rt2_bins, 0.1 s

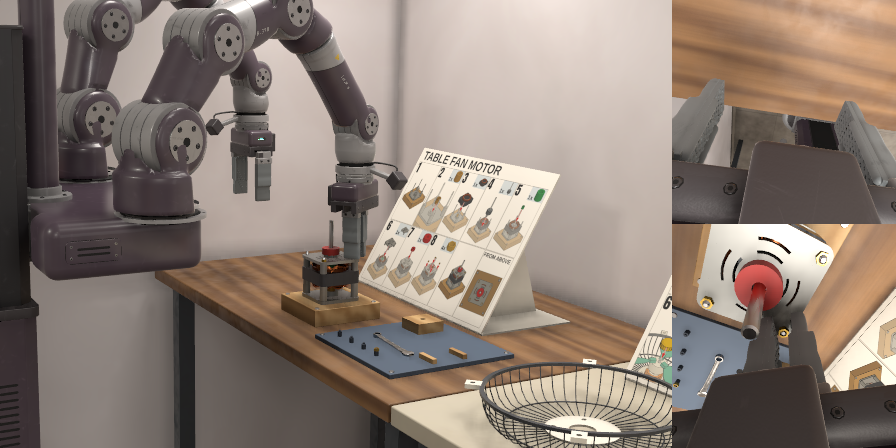R 474 -30 111, 1 -1 -100, 82 57 0, 13. L 422 291 173, 0 0 -100, 0 -100 0, 94. Base. Camera -441 -1586 493, 48 86 -18, 87 -49 2

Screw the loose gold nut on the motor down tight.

0 128 128 128 128 128 166 220 128 128 128 128 128 128 0 128 128 128
